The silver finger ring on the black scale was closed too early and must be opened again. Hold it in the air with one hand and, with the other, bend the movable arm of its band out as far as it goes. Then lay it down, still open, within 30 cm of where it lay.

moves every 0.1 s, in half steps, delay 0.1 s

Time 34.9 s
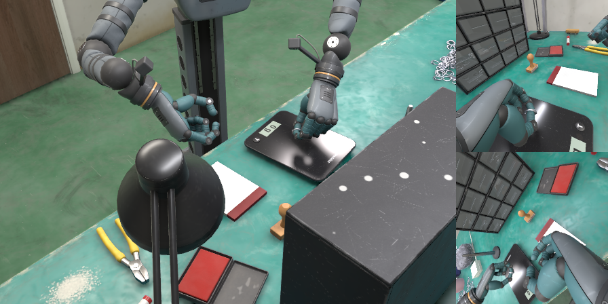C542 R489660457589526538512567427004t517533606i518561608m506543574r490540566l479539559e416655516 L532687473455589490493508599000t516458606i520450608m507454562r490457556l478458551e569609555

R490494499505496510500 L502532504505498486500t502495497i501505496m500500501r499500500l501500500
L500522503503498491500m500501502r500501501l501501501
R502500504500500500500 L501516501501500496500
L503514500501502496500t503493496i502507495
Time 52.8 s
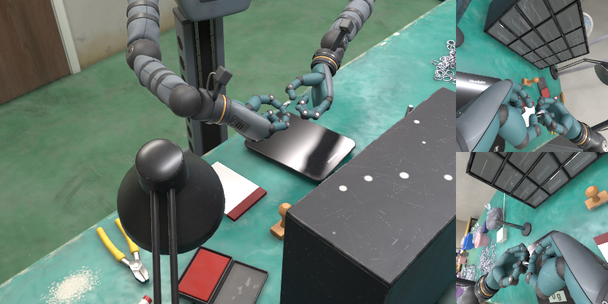C542 R524661467568515572555554436000t517540607i519551609m507544563r490543556l478542551e446651508 L529661470414503449453455576005t518467606i518438608m506456574r490460566l478461560e584647575

hold
hold
R499498504
R499498507 L497498503
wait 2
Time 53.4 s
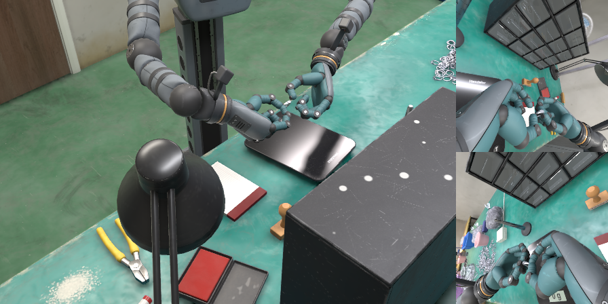C542 R524661468568515572555554437000t517540607i519551609m507544563r490543556l478542551e446651508 L528661470414503449453455576004t518467606i518438608m506456574r490460566l478461560e584647575

L486500501501496501500
L481500496502490504500
L484498496500492503500
L489498498500496500500
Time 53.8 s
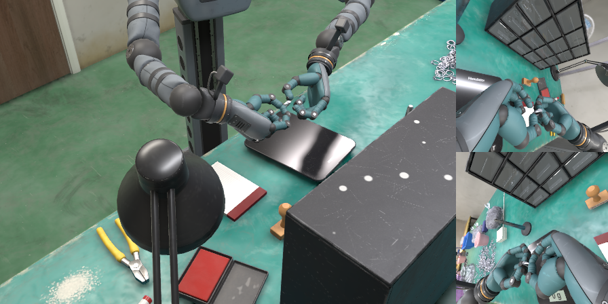C542 R524661468568515572555554437000t517540607i519551609m507544563r490543556l478542551e446651508 L527661469416502446451454574004t518467606i518438608m506456574r490460566l478461560e582651574

hold
hold
hold
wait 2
L500500503
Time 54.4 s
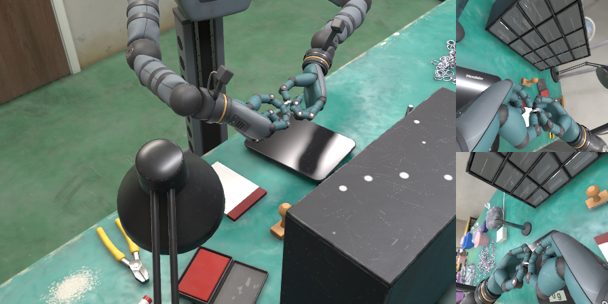C542 R524661468568515572555554437000t517540607i519551609m507544563r490543556l478542551e446651508 L525661468417502444450454573004t518467606i518438608m506456574r490460566l478461560e581653574

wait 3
Lt499496500i500504500
hold
Lt500497500
Lt500498500i500504500
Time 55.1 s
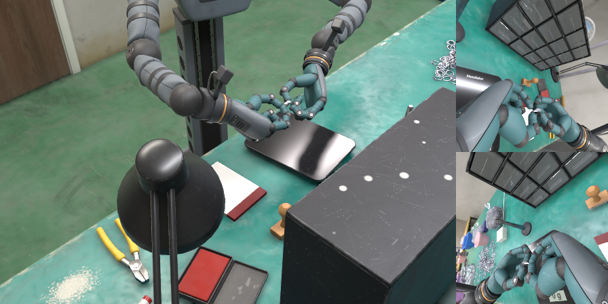C542 R524661468568515572555554437000t517540607i519551609m507544563r490543556l478542551e446651508 L525661468417502444450454573000t517463606i518442608m506456574r490460566l478461560e581653574

Li501504500
Lt500499500i501504500
Lt500498500i501504500
Lt500497500
Lt500496500
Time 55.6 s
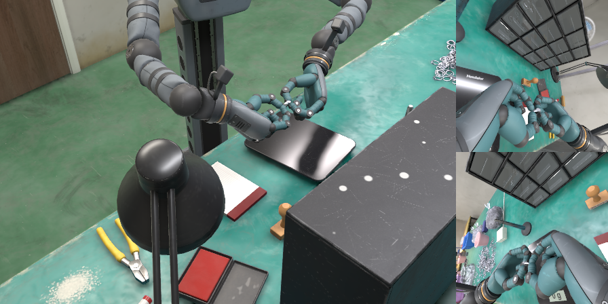C542 R524661468568515572555554437000t517540607i519551609m507544563r490543556l478542551e446651508 L525661468417502444450454573000t517462607i519446608m506456574r490460566l478461560e581653574

Lt500497498i500503498
Lt502491494i502509493m500500497r500500498l501499498
L499498501t503486490i503515489r500500497
Lt503485489i504515489m500500497l501500497
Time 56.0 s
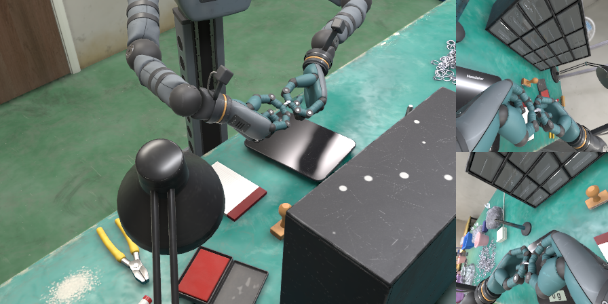C542 R524661468568515572555554437000t517540607i519551609m507544563r490543556l478542551e446651508 L525661469417502444450454573000t517460606i519448608m506456574r490460565l479461559e581653574

Lt503484490i504515490m500500497r500500497l501500497
Rt504518487m500501500 Lm500500497r500500497
Rt502510494i502491494 Lm500500497l500500498
Rt499500500i500499500m500499500 Lm500500497r500500497l500500498
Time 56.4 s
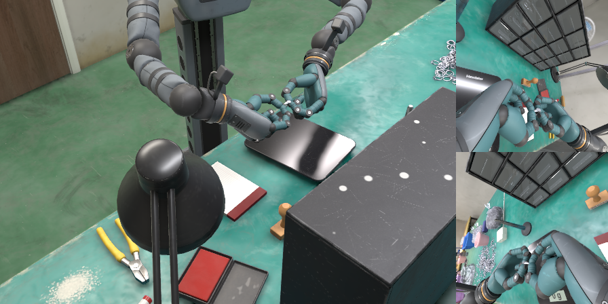C542 R524661468568515572555554437000t517540607i519551609m507545563r490543556l478542551e446651508 L526661468417502444450454573000t517459606i519449607m507456569r490460561l479461556e581653574

Rt500499500i500501500m500499500
Rt500498500i500502500 Lm500500497r500499497l500499498
Rt500497500i500503500
Rt500496500i499503500 Lt503484489m500500497l500499498
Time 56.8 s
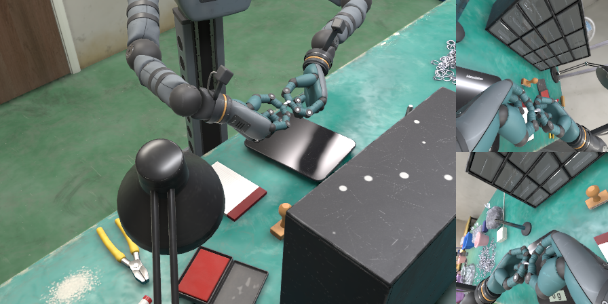C542 R524661468568515572555554437000t517539607i519552609m507544563r490543556l478542551e446651508 L526661468417502444450454573000t517459606i519449607m507456566r490460559l479460553e581653574

Rt500493501i499508500m500499504r500500503l501498502
Rt500496499i499507499m500499507r500499504l500499503 Lm500499498r499499499l500499499
Rm500498507r500498507l501498506
Rm499500506l500499504
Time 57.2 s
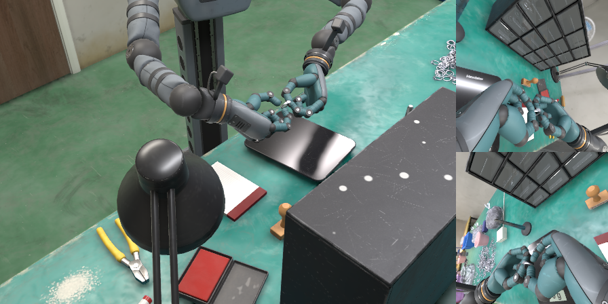C542 R524661468568515572555554437003t517533607i518559609m507543566r490542558l478541553e446651508 L526661468417502444450454573000t517459606i519449607m507456563r490459557l478459552e581653574

Rt501500500m499501505r500500504 Lr500499499l500499499
Rm500500502r500500502l500500502
Rm500500502r500500502
Rm500501502
